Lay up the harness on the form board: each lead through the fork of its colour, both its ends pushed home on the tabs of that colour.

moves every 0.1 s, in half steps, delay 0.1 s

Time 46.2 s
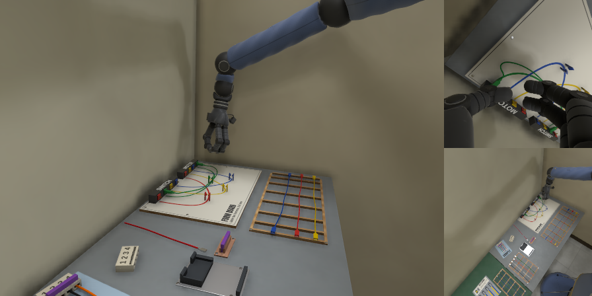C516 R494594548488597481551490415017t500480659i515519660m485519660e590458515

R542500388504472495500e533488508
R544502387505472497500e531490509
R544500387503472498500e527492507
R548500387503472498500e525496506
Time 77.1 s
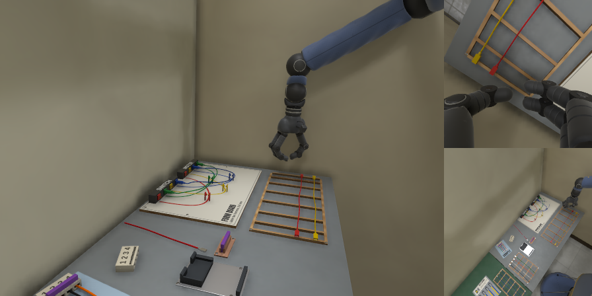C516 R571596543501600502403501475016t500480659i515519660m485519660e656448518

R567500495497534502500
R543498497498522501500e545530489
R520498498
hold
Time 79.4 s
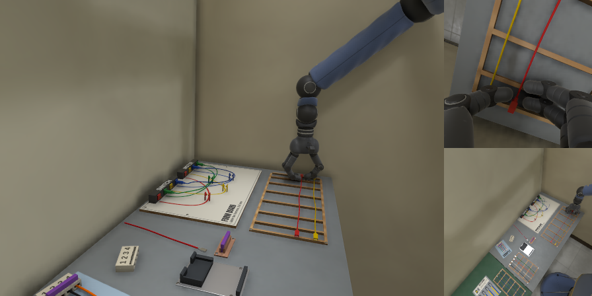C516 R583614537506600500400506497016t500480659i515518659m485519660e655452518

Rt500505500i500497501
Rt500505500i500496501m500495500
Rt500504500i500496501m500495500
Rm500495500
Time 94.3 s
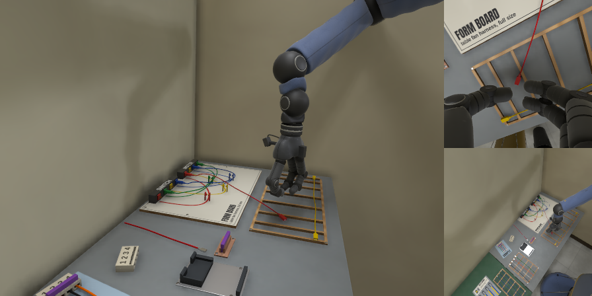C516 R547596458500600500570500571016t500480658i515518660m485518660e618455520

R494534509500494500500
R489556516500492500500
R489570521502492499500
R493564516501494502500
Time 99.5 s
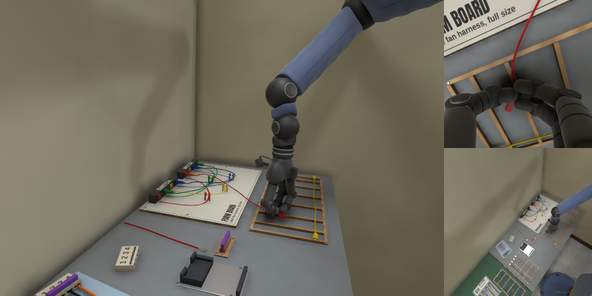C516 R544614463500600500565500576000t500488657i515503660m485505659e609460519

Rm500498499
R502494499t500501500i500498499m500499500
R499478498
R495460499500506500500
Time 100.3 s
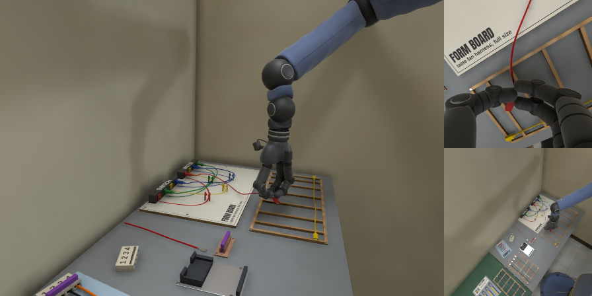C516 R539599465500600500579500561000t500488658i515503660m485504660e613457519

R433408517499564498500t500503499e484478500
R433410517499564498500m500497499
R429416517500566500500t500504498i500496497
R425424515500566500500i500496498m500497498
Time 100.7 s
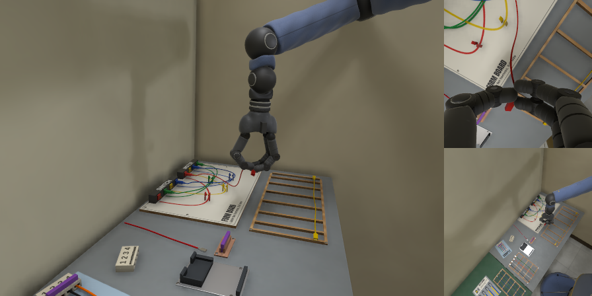C516 R524580469500600500599501517000t500488658i515503660m485504660e611452519

R421440513501566497500m500497498
R417454513501566497500
R413468511500566500500
R410476510500566500500e429486482
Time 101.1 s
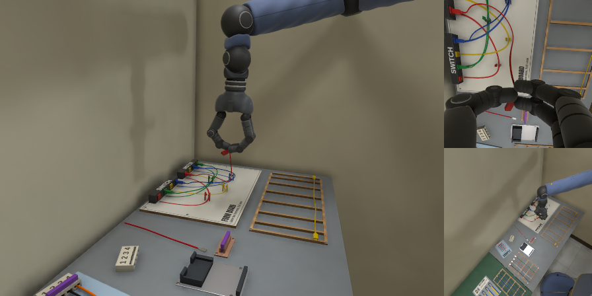C516 R505569472500600500594500467000t500488658i515503660m485504660e599449517

R408482511500564500500e421488478
R406486508501564502500e422494475
R416498500501566502500e426502475
R424508490500566500500
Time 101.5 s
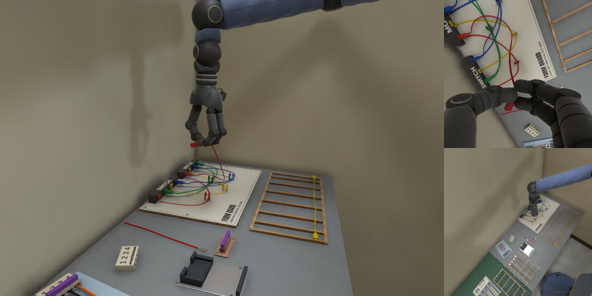C516 R485566474500600500567500426000t500488658i515503660m485504660e583447513

R439530469500566500500
R455550448501564502500
R469562437501562502500
R481562437501556502500
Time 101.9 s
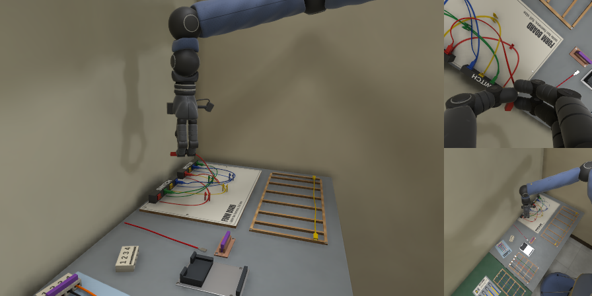C516 R472575466501600500524500403000t500488658i515503660m485504660e568450507

R489552448501544502500e461528479
R493534465499528503500
R498514480498514501500
hold
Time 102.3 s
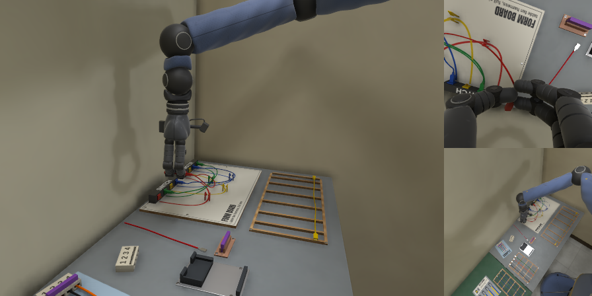C516 R470585457500600500496500400000t500488658i515503660m485504660e559456502

Rt500502499i500498498m500499499
Ri500498499
R502498496
R503510493
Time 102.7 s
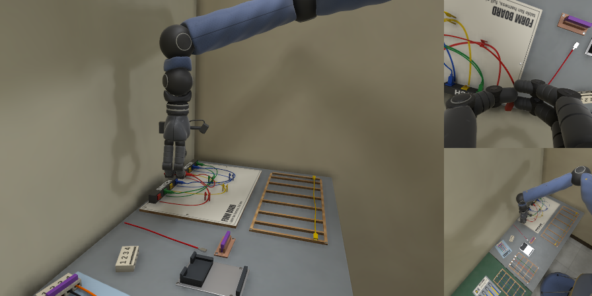C516 R470586457500600500495500400000t500488658i515503660m485504660e559457502

R503524493
R500536493
R495542489
R498546485
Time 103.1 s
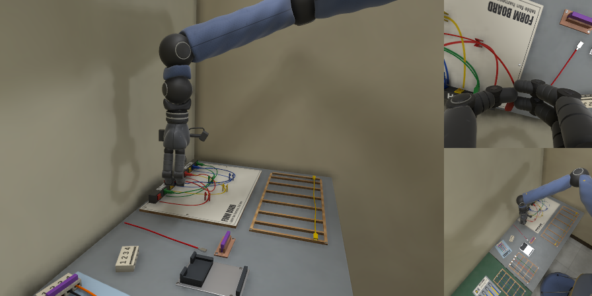C516 R470592455501600500495500400000t500488658i515503660m485504660e558459501

R505546481
R522548478
R527546479501498502500e504520500
R502530503499490503500e495510496
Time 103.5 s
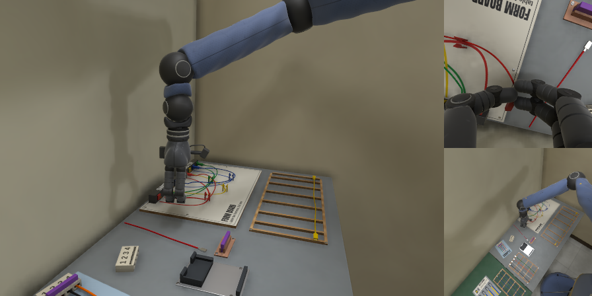C516 R472603452501600500495500400000t500488658i515503660m485504660e555465499

R470512532496482505500
R466502556481482511500m500498499
R482498567466486518500
R501498572456490524500
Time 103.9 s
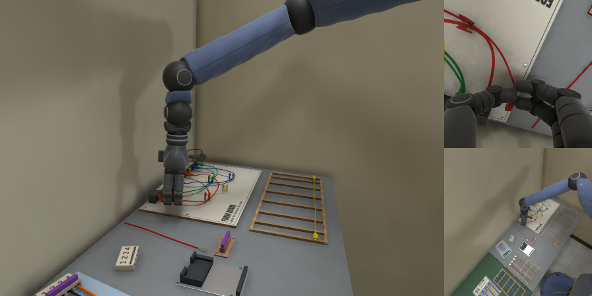C516 R467607459496599491507491401000t500488658i515503660m485504660e558466500

R512504563457492526500t500503499i500497498
R510514543469494519500m500497499
R500520519483498510500t500504498m500497498
R495514503t500503498
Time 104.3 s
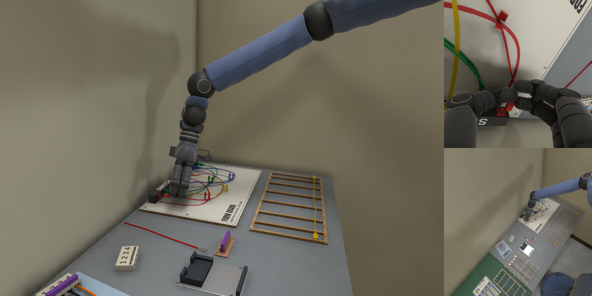C516 R467610470484592465515467407000t500488658i515503660m485504660e574469508

R499504498t500503499m500498499
R504498500501500502500t500502499
hold
hold
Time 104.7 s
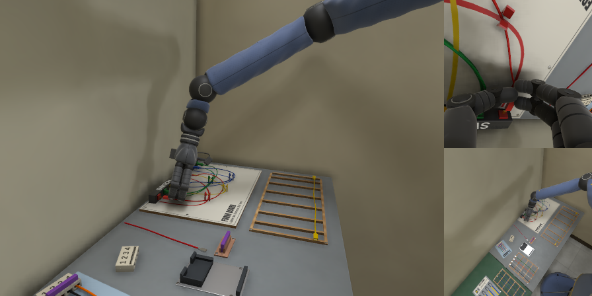C516 R467611470483592464515466407000t500488658i515503660m485504660e576471508

hold
Rt500503498m500497498
R501496497t500504498i500496498m500496498
R496496498504504495500
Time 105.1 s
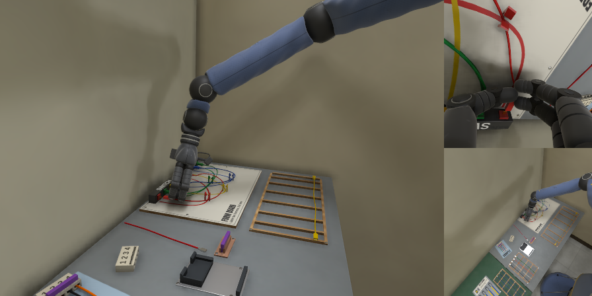C516 R467611471483592464515466407000t500488658i515503660m485504660e576471508

R493498500508506493500t500503498m500497498
R490498499511504495500t500502499i500497498m500498499
R488496500514502496500
R487496501516498495500t500503498m500497498e462492483
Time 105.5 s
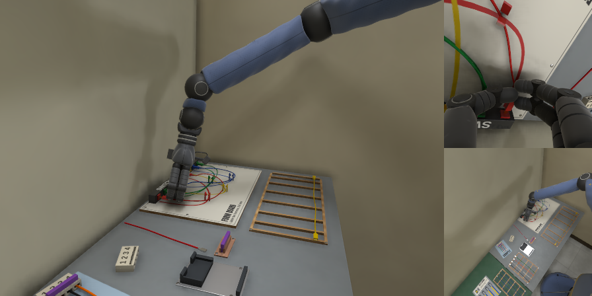C516 R466612471485594471511472405000t500489658i515503661m485504660e573471507

R489496502517494494500i500496498
R489496502514494496500t500504498m500496498
R485494502511496498500i500495497
R483494503506496499500
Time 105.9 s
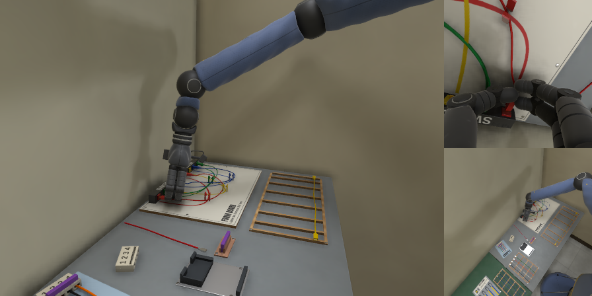C516 R465612472489597480513482403000t500489658i515503661m485505660e567469505

R480494502m500495497
R476494503
R473494505501500502500
R470494504
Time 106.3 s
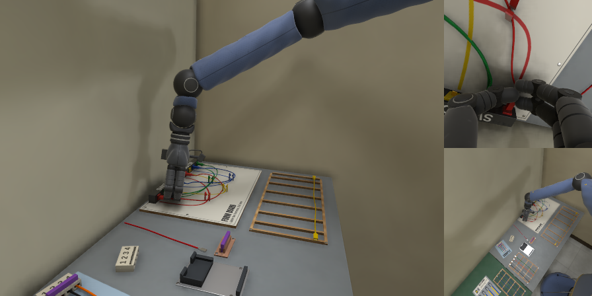C516 R464612472490598482514484402000t500490658i515504661m485506661e564469503

R468494505t500501498i500495497
R502496499t500500499i500496498m500495498
R502496496
hold
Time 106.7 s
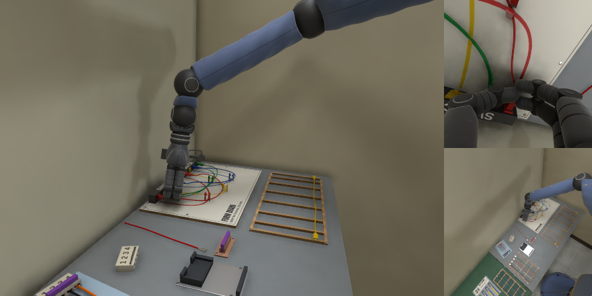C516 R463612472489598483514484402000t500490658i515504661m485506661e565469504

Rt500502499i500496498m500495498
hold
Rt500503498i500495497
Rm500495497
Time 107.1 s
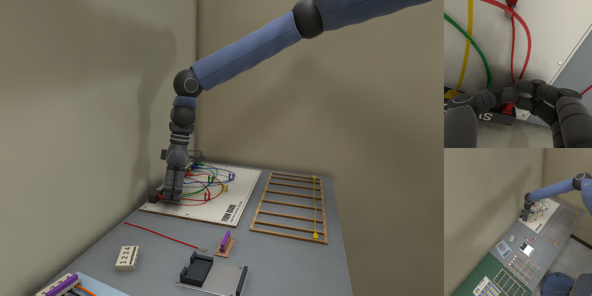C516 R463612472489598483514484402000t500490658i515504661m485505661e565469504

R500496500i500496497m500496497
R503496498t500498499i500503498m500502498
Rt500493500i500511499m500510499
Rt500491501i500515500m500513500
R504496500t500490502
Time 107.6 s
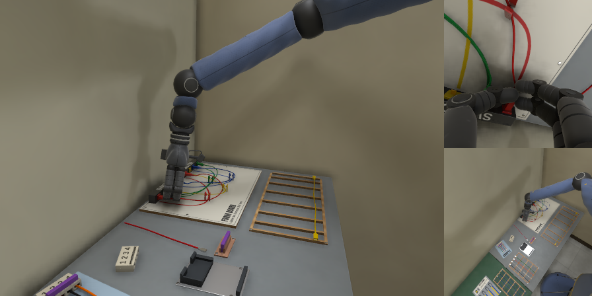C516 R463612472489598483514484402000t500489657i515506659m485507659e565469504

Rt500490503
Rt500490503
Rm500501500
Rt500492502
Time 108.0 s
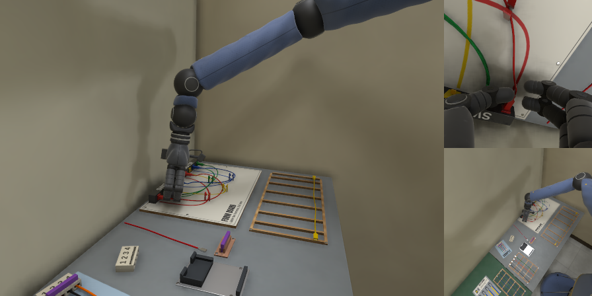C516 R464611471489598483514484402014t500482658i515519660m485518660e565468504

hold
R503494501t500494503
R504476502
R510450505497502499500
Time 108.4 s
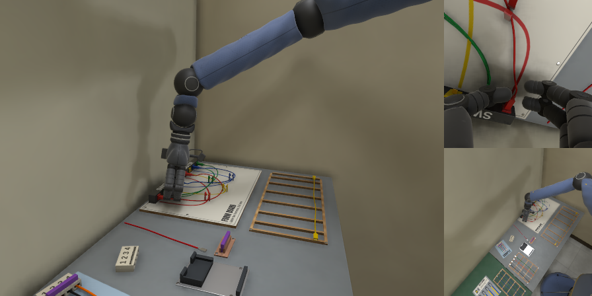C516 R464611472489598483514485402019t500477658i515519660m485518660e566468504

R523420512500506500500t500503500
R544416522502512499500t500505499
R575442534501524497500t500505498e574472533
R595468545501534497500e593480535
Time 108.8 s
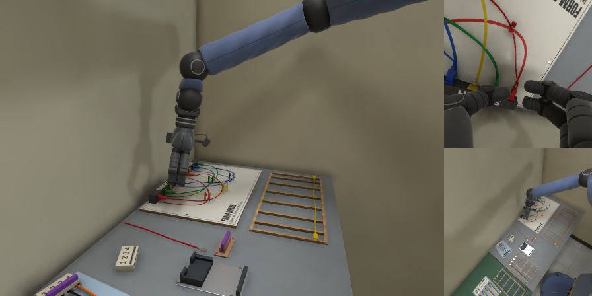C516 R468597475489598484509485402019t500477660i515519660m485518660e575462509

R604490549502536496500e593490530
R607500550501538495500
R607504550501540495500
R606500551502540496500
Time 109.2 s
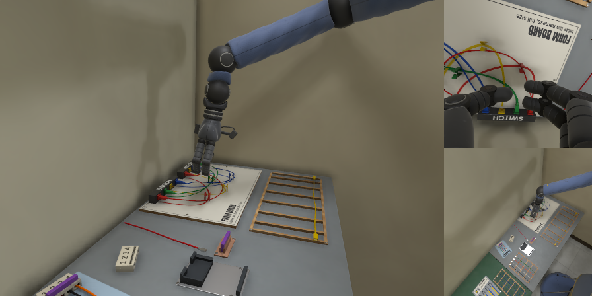C516 R490594486487599489483487402016t500480659i515519660m485518660e596459516

R607500550502538496500
R607498550501538495500
R606500548501538495500
R603502547500538496500
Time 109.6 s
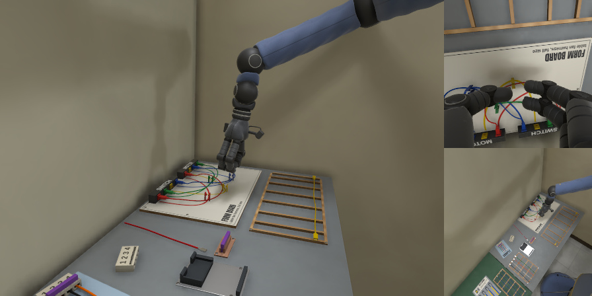C516 R513594498488599495454490412016t500480659i515519660m485518660e618456520

R606502551500540496500
R607500550500538496500
R604500549500538493500
R607502550500538493500
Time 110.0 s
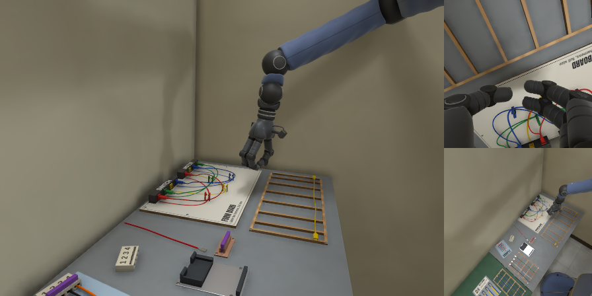C516 R535595510490599498431492429016t500480659i515519660m485518660e638453520

R604500549500538496500
R607500550500538496500
R606500551499538494500
R607502552497540495500e572498484
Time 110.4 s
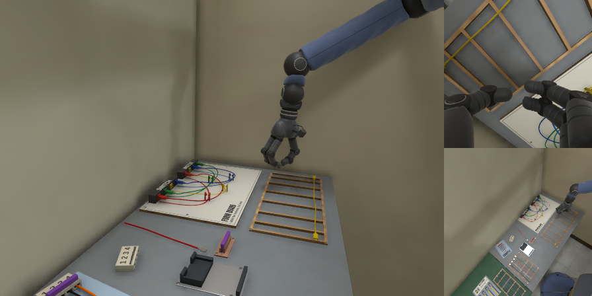C516 R558595521493600501413495451016t500480659i515519660m485518660e655448518

R604500552498538497500e573502482
R602500548498536497500e561496482
R598500546497536495500e549486484
R585500540497532495500e537492487
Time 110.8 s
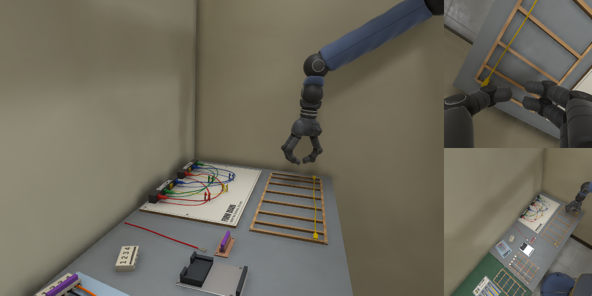C516 R581596533497600501402497478016t500480659i515519660m485518660e671445514

R563498530500522496500e527494491
R538498517501512497500
R515498505500506500500
hold
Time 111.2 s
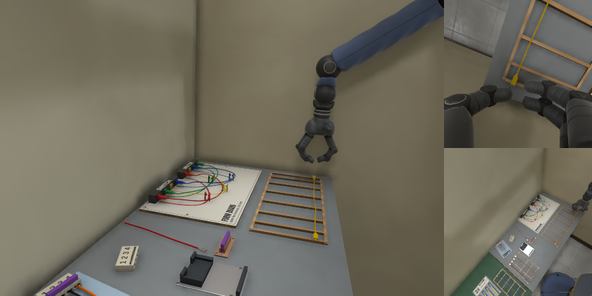C516 R595596540499600500400499496016t500480659i515519660m485518660e678444511

hold
hold
hold
R499514491501500497500
R498534480501500495500
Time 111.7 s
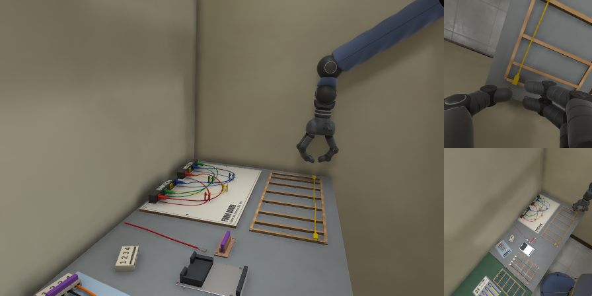C516 R595596540499600500400499497016t500480659i515519660m485518660e679444511

R497556472502500492500
R496570470502500492500
R495562477501500495500
R500544488e459518513
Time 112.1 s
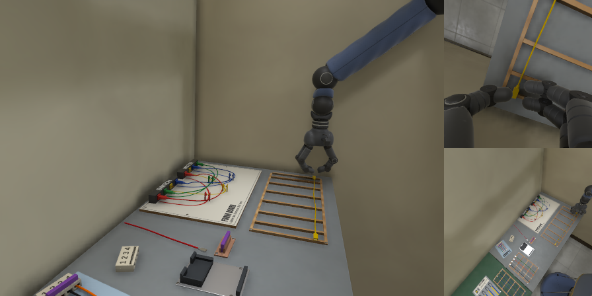C516 R595608535505600500400505497016t500480659i515519660m485518660e668446515

R503522493500500500500
hold
Ri500501502
hold
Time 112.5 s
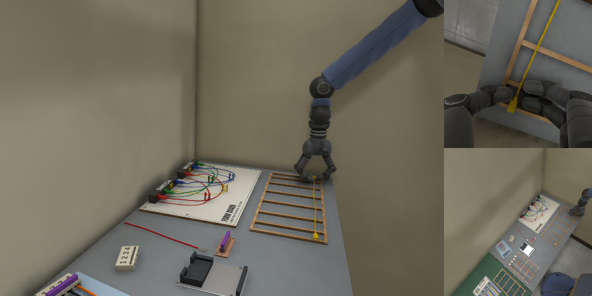C516 R594614534505600501400505497016t500480658i515518658m485518660e664448516

Rt500503500i500498502m500495500
R502498496t500505500i500497502
R503498493m500495500
Rt500504500i500496501m500495500
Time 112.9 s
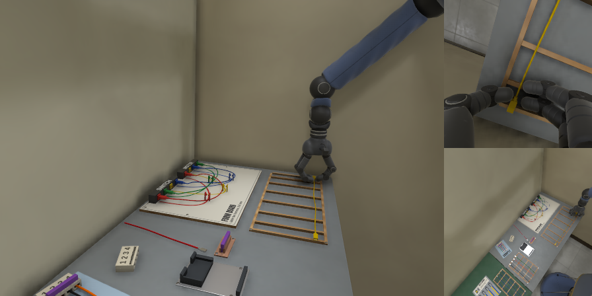C516 R594614534505600500400505497011t500482658i515516659m485515660e664448516

Rt500504500i500496501m500495500
R503500498m500495500
Rt500504500i500496501m500495500
Rt500504500m500495500
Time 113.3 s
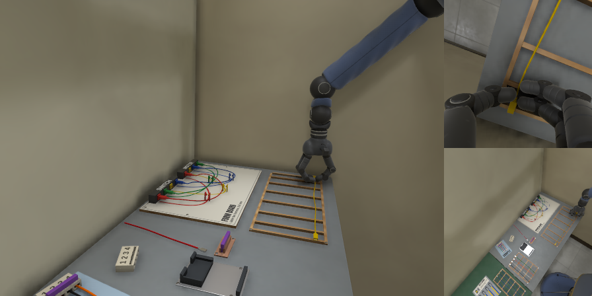C516 R594614533505600501400505497002t500486659i515512659m485510660e664448516

Rt500505500i500497502m500494500
Rt500505499i500497501m500500499
Rt500506499i500496501
R502500496i500496501
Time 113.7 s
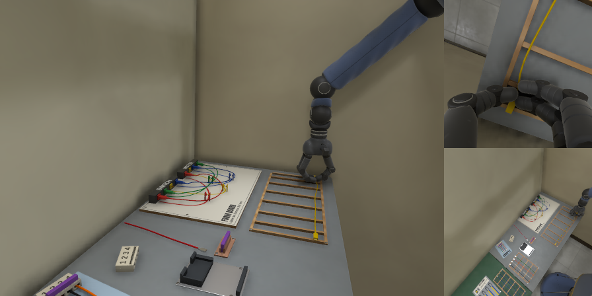C516 R595614534505600501400505497000t500489660i515509659m485506661e664448516

Rt500506498i500496501
Rt500506498i500496501
Ri500496501
Rt500503497i500499500m500498499
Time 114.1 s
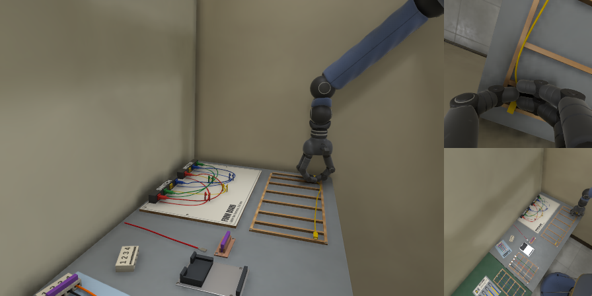C516 R595614534505600501400505497000t500490661i515507659m485508661e664448516

Rt500505496i500498499m500496498
Rt500507494i500497498m500494497
Rt500507495
hold
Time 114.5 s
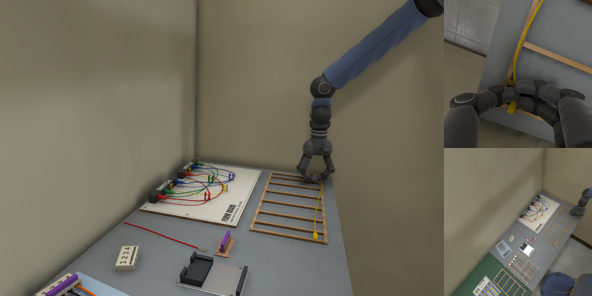C516 R595614534506600501400506497000t500491660i515506659m485508660e664448516

hold
hold
hold
hold
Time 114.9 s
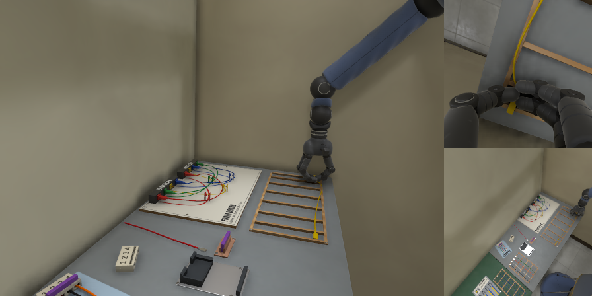C516 R595614534506600501400506497000t500491660i515506658m485507660e664448516

R500478496
R499456498
R494424506t500505497i500498500m500497499
R489400516i500499500e541494487
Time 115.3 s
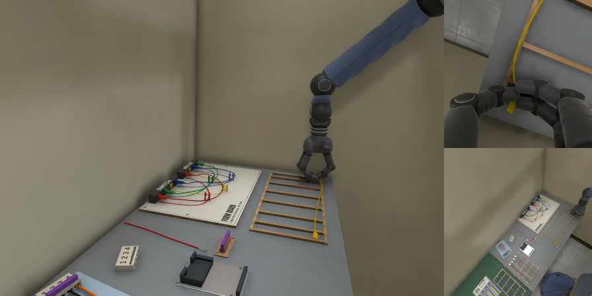C516 R594610534506600501400506497000t500491660i515506659m485507660e667447515

R482388525
R471392529500496500500
R438428526500488500500
R403468521500482500500
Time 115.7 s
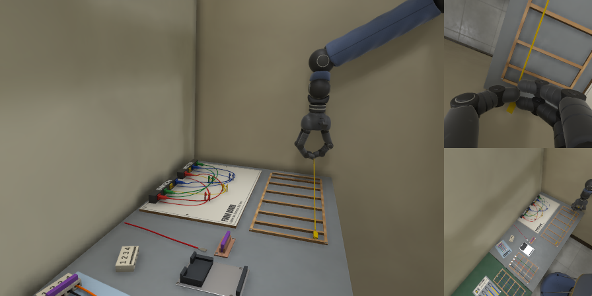C516 R590589538505600501400505496000t500492660i515510662m485507660e675444512

R381494520499478503500i500493496m500496498e404526530
R380506519500476504500t500505496e403528526
R378508511500474504500t500505496
R380510495500472504500t500503498i500498499m500498499
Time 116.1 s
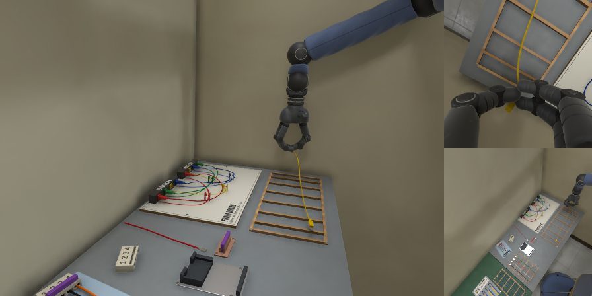C516 R567586541503600500402503481000t500493659i515507660m485507660e658448517

R383508484500470504500
R381508476501468502500
R383510468501468502500
R389512464501468502500t500502498
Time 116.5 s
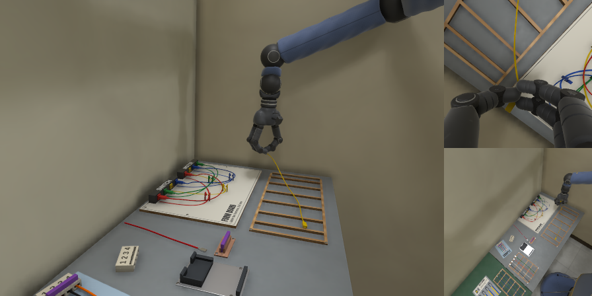C516 R540590539501600500409501459000t500493659i515507660m485507660e635453520

R389512464503462501500
R389514467502456499500e377524490
R398520478501446495500t500503498e370520483
R410522491502436492500e369518477
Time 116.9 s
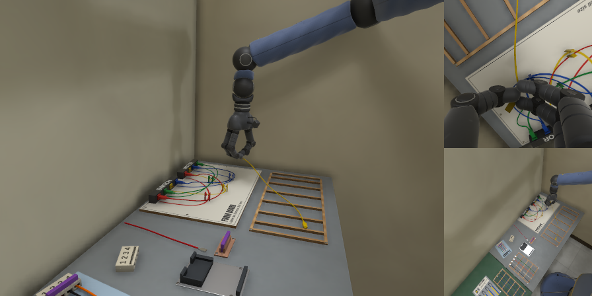C516 R516594531501600500424501435000t500492659i515507660m485507660e612457519

R427524502504430488500
R440524508505430490500
R448526511508430490500
R452524513510432489500
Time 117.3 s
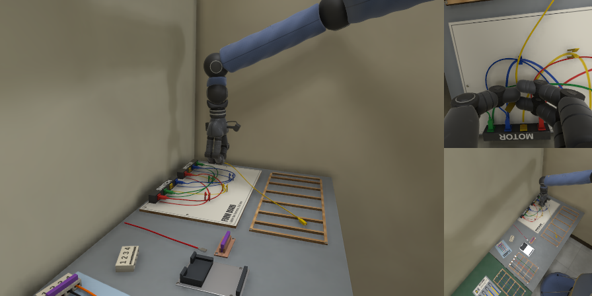C516 R498600531509600503465506406000t500492659i515507660m485507660e587461514

R452526510511432491500
R456530508509440492500e425516466
R467534508509458495500e437520470
R480532505506476499500e456524478
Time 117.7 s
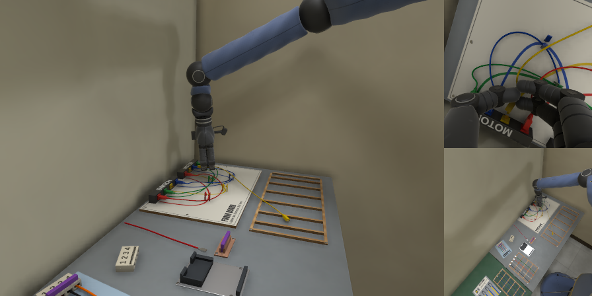C516 R488607534512598513514511402000t500492659i515507660m485507660e570464507

R496520500
R501506497
hold
hold
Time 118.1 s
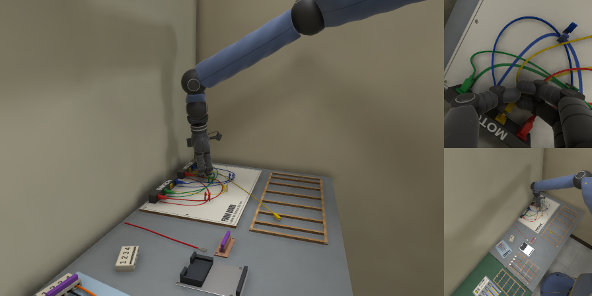C516 R485612535512598516525513404000t500492659i515507660m485507660e566466505

R501494497
R499492498508502505500
R497492499514502508500
R496492500511502507500
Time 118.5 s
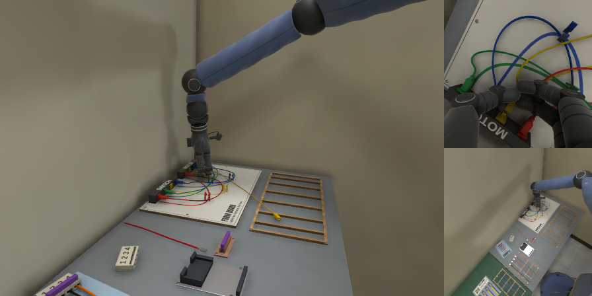C516 R485612535510598519524516404000t500492659i515507660m485507660e567465505

R492494502506502506500
R489494502
R488496500
R487496498
